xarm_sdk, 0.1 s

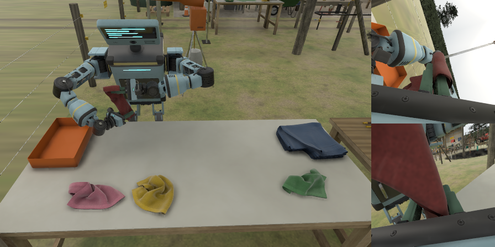R 381 -46 168, -75 66 0, 66 75 1, 40. L 439 -98 339, 10 -99 3, -51 -3 86, 5. Base. Camera 1580 203 931, -81 6 -58, 7 100 1
right.set_servo_cartesian([381.4, -45.6, 168.5, 92.5, -89.2, -133.8])
right.set_gripper_position(306)
left.set_servo_cartesian([439.2, -98.1, 339.2, 88.3, -30.4, 6.7])
left.set_gripper_position(36)
base.move(0.0, 0.0, 0.0)

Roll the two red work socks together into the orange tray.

right.set_servo_cartesian([381.5, -45.6, 168.4, 93.5, -89.2, -134.9])
right.set_gripper_position(213)
left.set_servo_cartesian([439.0, -98.5, 339.1, 88.2, -30.3, 6.7])
left.set_gripper_position(15)
base.move(0.0, 0.1, 0.0)
